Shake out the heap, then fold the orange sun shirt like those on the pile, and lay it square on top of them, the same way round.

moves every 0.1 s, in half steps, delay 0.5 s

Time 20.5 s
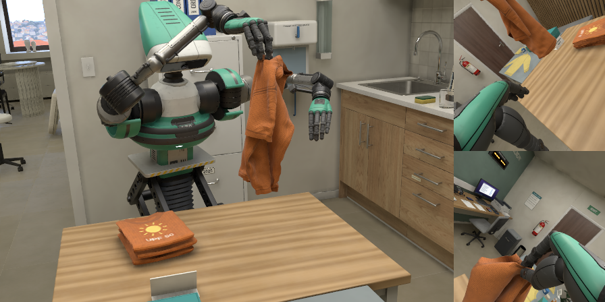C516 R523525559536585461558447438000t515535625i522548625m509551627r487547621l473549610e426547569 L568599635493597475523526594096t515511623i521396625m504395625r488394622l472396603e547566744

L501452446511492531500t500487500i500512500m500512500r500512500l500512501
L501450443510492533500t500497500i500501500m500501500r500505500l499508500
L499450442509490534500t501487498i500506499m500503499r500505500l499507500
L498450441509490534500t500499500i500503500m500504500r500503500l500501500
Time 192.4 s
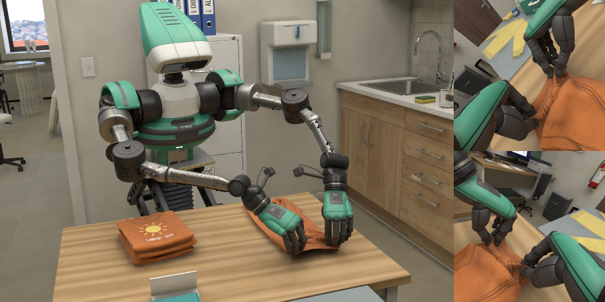C516 R540646533534593515571485432000t517536625i522552626m507550626r487547622l472549610e425595568 L563647542495600496510504599000t515467624i521452625m504451626r487453622l472451609e555576647

R493482522498498503500 L497478519497502505500e514484523
R491482525498500503500 L498478522498502506500
R489478528496500502500 L494476527497502505500
R488478533496498502500 L493478533496502507500
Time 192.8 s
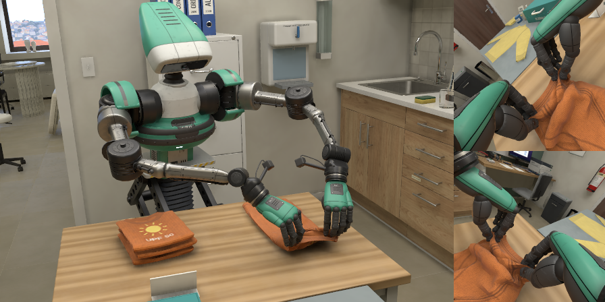C516 R539642537532594512572485432000t517536625i522552626m507550626r487547622l472549610e422594567 L563641546490599494510507599000t515466624i521452625m504451626r487453622l472451609e559574652

R489476536496498502500 L491476537496502507500
R488476537496500502500 L489476538497502508500
R485478538496500502500 L488476540497502505500
R487476539498498503500 L488476540497502505500
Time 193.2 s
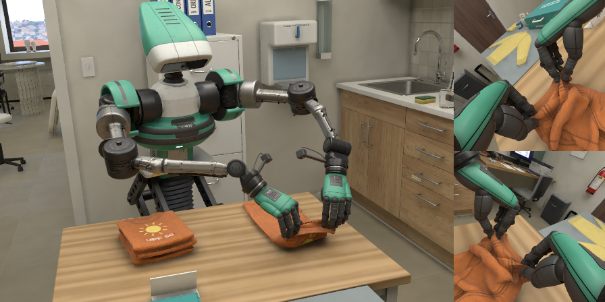C516 R537638542530595510572484433000t517537625i522552626m507550626r487547622l472549610e420592566 L562637550486599492511510599000t515466624i521451625m504451626r487453622l472451609e562571658

R487478535498498503500 L489480538497502505500
R488480533498500503500 L490480534498502506500
R489484528496500502500 L492484531498502506500
R491486525 L493486526498502503500e506492528
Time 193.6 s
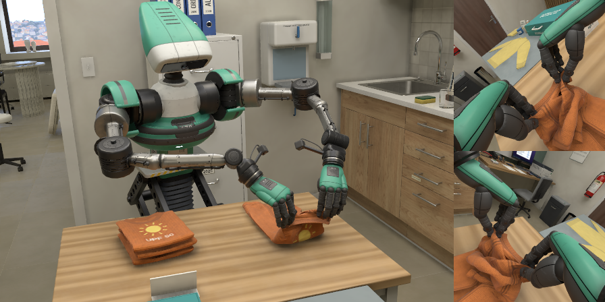C516 R535634548529595507573483433000t517537625i522552626m507550626r487547622l472549610e417591565 L560633556482598489512513598000t515466624i521451625m504451626r487453622l472451609e565570665

R494490517 L494492520498502503500
R495492511 L497494512
hold
R499498502 L499498502
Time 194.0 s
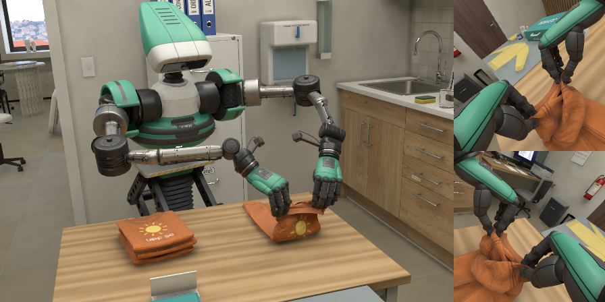C516 R532629556527596505573483434000t517537625i522552626m507550626r487547622l472549610e415589564 L557628564478597487512516598000t515466624i521451625m504451626r487453622l472451609e568568675

hold
hold
hold
hold
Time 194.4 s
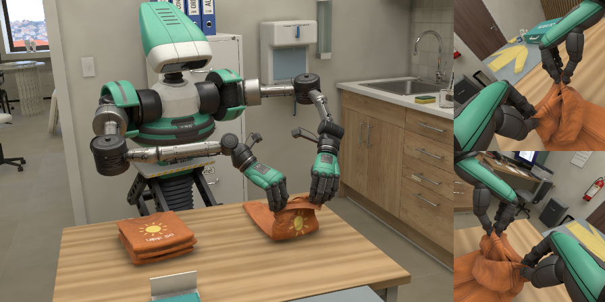C516 R531628559527596505573483434000t517537625i522552626m507550626r487547622l472549610e414589564 L556627567477596486513517598000t515466624i521451625m504451626r487453622l472451609e569567679

hold
B499500500
B492502500
B479504500
B463507500
B450510500
R494490513497500501500 B442512500
B440512499
